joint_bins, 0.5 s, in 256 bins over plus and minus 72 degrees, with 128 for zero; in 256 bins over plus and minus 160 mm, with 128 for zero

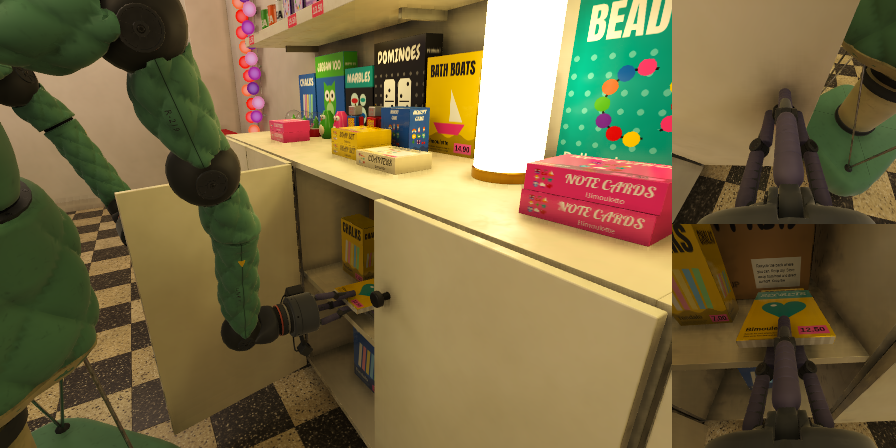R joints 42 73 65 28 2 -89 -45, 494 -451 45, 70 -71 -4, -60 -62 50, 19. L joints 12 77 14 71 -147 -72 54, 397 -20 155, -54 -79 -27, -79 38 47, 27. Torso joints 28. Camera -205 -653 490, 89 29 -34, 30 -95 -4

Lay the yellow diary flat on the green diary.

129 135 121 123 127 130 128 108 128 128 128 128 128 128 128 0 128
